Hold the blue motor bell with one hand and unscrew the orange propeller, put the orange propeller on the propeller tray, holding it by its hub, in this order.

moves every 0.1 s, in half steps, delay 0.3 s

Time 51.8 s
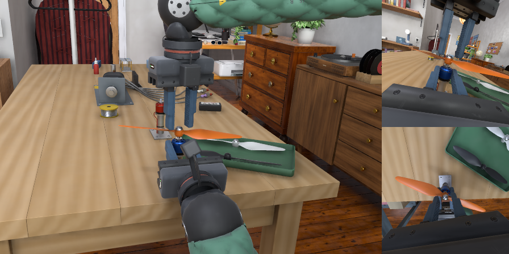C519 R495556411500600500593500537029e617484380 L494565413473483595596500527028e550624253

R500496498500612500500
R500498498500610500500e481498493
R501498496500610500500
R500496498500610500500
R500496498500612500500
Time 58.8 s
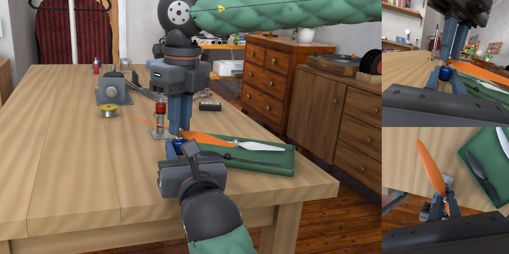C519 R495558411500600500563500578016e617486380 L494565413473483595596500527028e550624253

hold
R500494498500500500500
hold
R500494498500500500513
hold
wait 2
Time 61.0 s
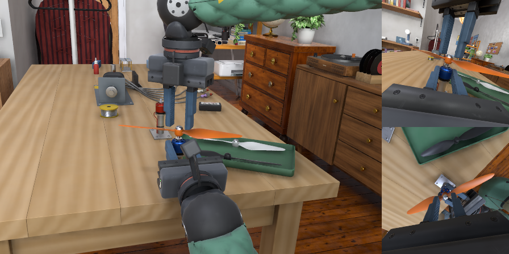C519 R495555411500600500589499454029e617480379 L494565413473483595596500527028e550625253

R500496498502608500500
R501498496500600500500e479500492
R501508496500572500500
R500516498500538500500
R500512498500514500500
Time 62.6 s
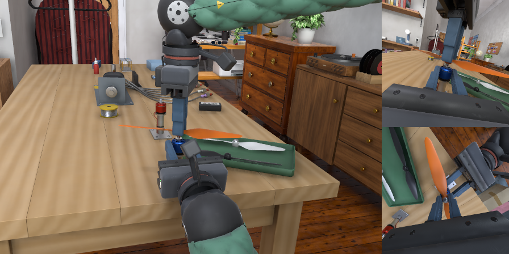C519 R495558411500600500484500401016e615476378 L494565413473483595596500527028e550624253

R501496496500398502500e490524500
R501496496500398500500
R501496496500396500500
R501496496500398500500
R501494496500400500500
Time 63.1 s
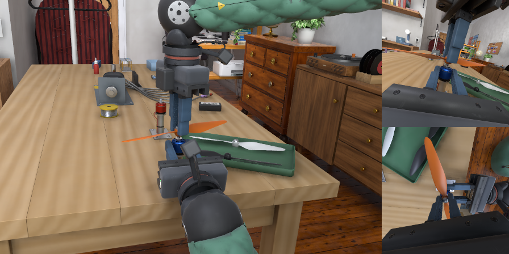C519 R495558411500600500563500423016e616479379 L494565413473483595596500527028e550624253

R501494496500398500500
R501494496500398500500
R501494496500396500500e488524498
R501494496500398500500
R503494496500398500500
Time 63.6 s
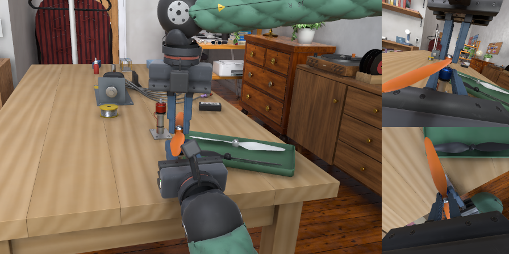C519 R495558411500600500600500505016e617483380 L494565413473483595596500527028e550625253

R503498496500398498500
R500498498500398498500
R498496498500424500500
R500496498500464500500
hold
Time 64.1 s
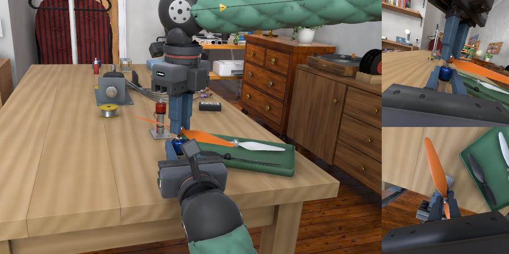C519 R495558411500600500555500584016e618486381 L494565413473483595596500527028e550624253

hold
R500478498500506500500e487496494 L499496496502500502528
R502460500500512500500 L499496494e486500500
R505456505500522500500 L504496474e487506484
R509472508500532500500 L514498452e496514465
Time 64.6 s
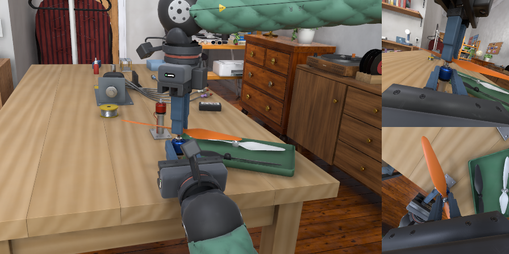C519 R495558411500600500533500594016e618487381 L494565413473483595596500527028e550624253

R512482510500538500500 L523500425
R512488510500538500500 L530496406
R512490510500540500500 L532496394
R512490510500538500500 L532496398
R514492513500538500500 L527498415
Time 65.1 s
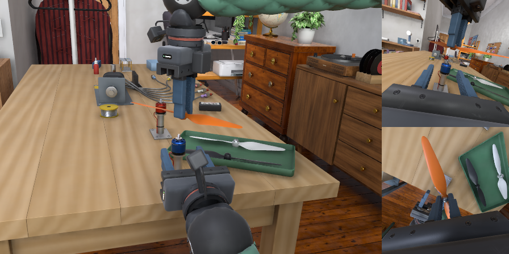C519 R497550413500600500556500583016e619482381 L497565401473483595596500527056e551628245

R514494513500538500500 L519498438
R514494515500538500500 L510498467
R514494515500538500500
R514496515500540500500
R514496513500540500500
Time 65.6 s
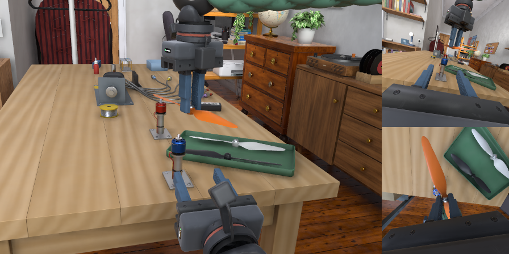C519 R500549417500600500581500559016e621481381 L503565380473483595596500527056e560633225

R514496513500538500500
R516496513502538500500e496502499
R516498513502538500500e496502499
R514496513500538500500e494506499
R516496515500538500500e492510501
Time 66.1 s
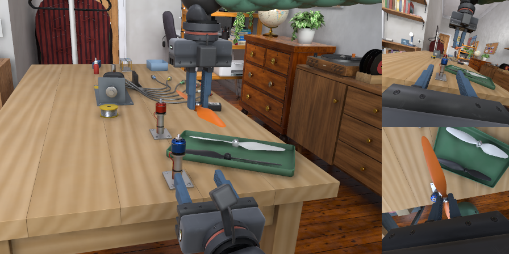C519 R504549421500600500596500527016e624480382 L503565380473482595596500527056e560633224

R516498515500538500500e496508499 L501498496
R516498515500538500500
R516496515500538500500
R514498515500538500500
R514500513500538500500
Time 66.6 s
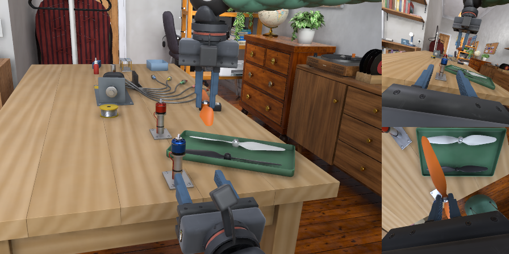C519 R508549425500600500600500492016e627478382 L504565379473482595596500527056e560633224

R514500513500538500500
R516498513500538500500
R516498515500538500500
R516500515500538500500
R514502515500538500500
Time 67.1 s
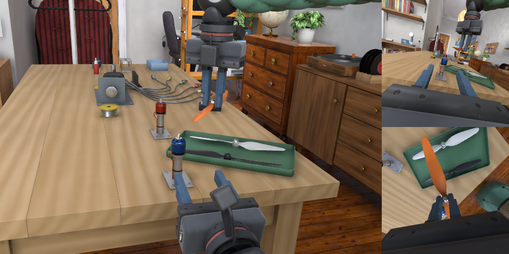C519 R511549429500600500592500461016e629478383 L504565379473482595596500527056e560633224

R514502513502538500500
R514502513502538500500
R514500513500538500500
R514500513500538500500e486508500
R514502515500538500500e488506498
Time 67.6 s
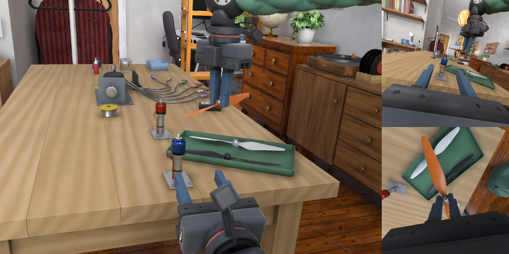C519 R516551434500600500570500429016e631478384 L504565379473482595596500527056e560633224

R514502515500538500500
R514504513500538500500
R514506513500538500500
R514506513500536500500
R512508510500538500500
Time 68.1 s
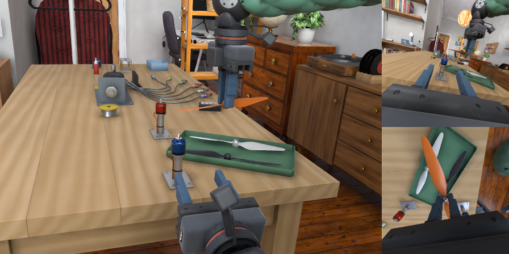C519 R519552438500600500541500409016e633477384 L504565379473482595596500527056e560633224

R512508510500538498500
R512510510500538498500
R510512510502538500500
R510516510502538500500
R510524510500538500500
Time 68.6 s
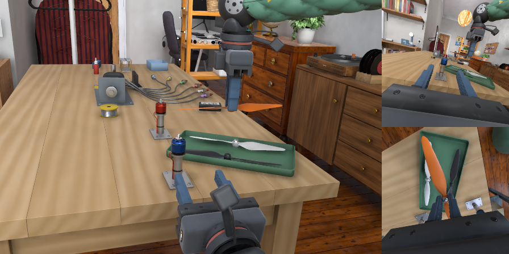C519 R523555442500600499508499400016e635478384 L504565379473482595596500527056e560633224

R509540508500536500500
R507554507500534500500
R506558503502520500500e478536500
R502554498502508500500
R501532496
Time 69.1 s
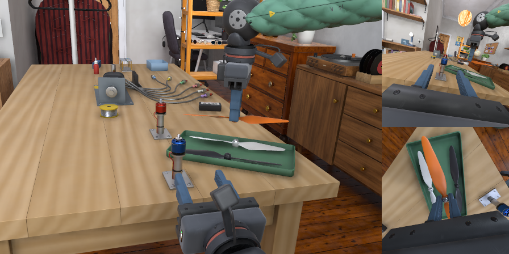C519 R526563445500600500474500404016e635481385 L504565379473482595596500527056e560633224

R500508498500500500500
hold
hold
R499496496
hold
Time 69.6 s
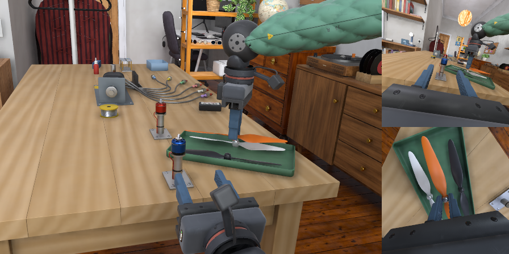C519 R526573445500600500467500406016e634485385 L504565379473482595596500527056e560633224

hold
R499496496
hold
R498496498
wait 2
R500512498
R500530498
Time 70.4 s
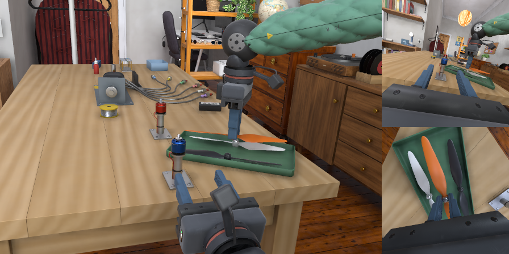C519 R526572445500600500467500405016e634485385 L504565379473482595596500527056e560633224

R502540498500498500500
R502536498
R502526498
R500514498 L500496498
R498504498
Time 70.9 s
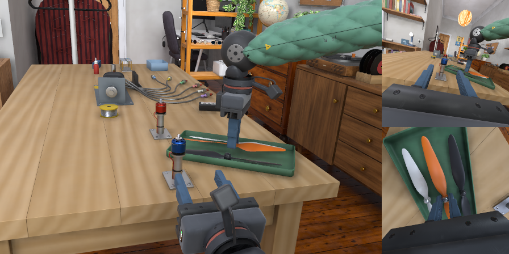C519 R526579445500600500468500405016e633488385 L504565379473482595596500527056e560633224

hold
hold
R500500498500500500513
R500498498
hold
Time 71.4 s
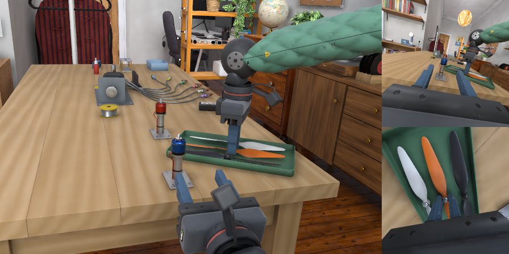C519 R526582445500600500468500405016e633491385 L504565379473482595596500527056e561633224

R499494496
hold
R501492496
R503478494
R503456492
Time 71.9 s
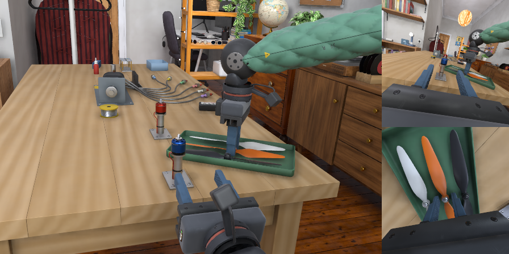C519 R526582446500600500468500405029e633491385 L504565380473482595596500527056e560633224

R509430483
R517414472
R524402466
R526400464e527448498
R522408465
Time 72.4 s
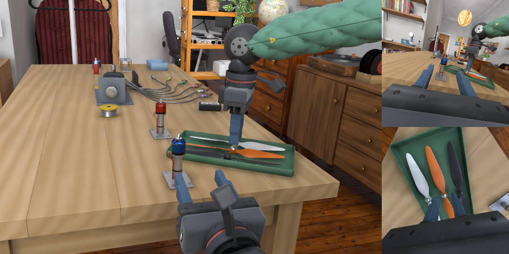C519 R528572443500600500468500405029e636486386 L504565380473482595596500527056e561633224

R517426472
R509456481
hold
hold
L498498498
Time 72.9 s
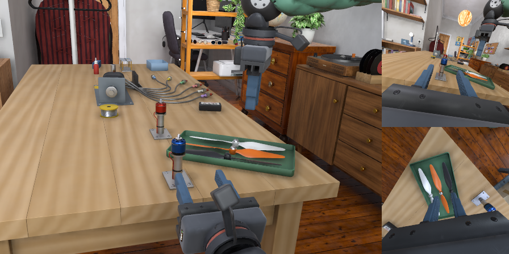C519 R533550435499600501468500405029e647471385 L504565379473482595596500527056e560633224

hold
R501494496
hold
hold
hold
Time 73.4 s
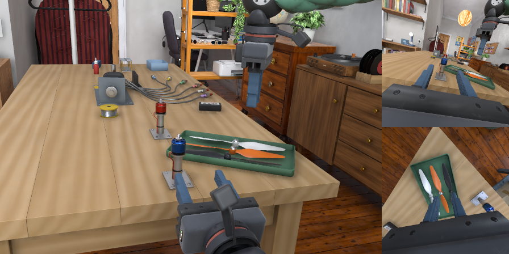C519 R534550435500600500468500405029e648470385 L504565380473482595596500527056e560633224

hold
hold
hold
hold
hold
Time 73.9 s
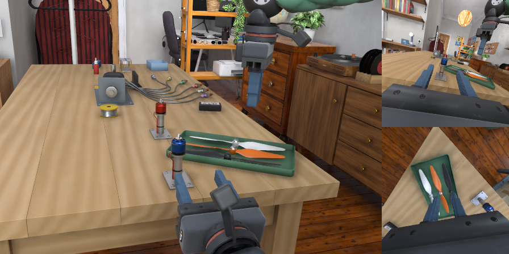C519 R534549435500600500468500405029e648470385 L504565379473482595596500527056e560633224

hold
hold
hold
hold
hold
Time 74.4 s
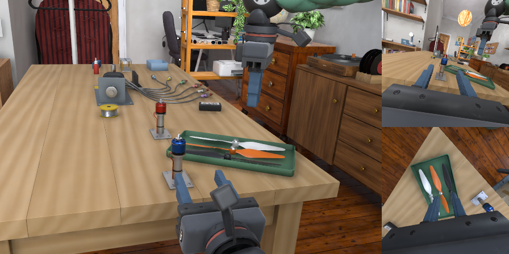C519 R534549435500600500468500405029e648470385 L504565379473482595596500527056e560633224

done
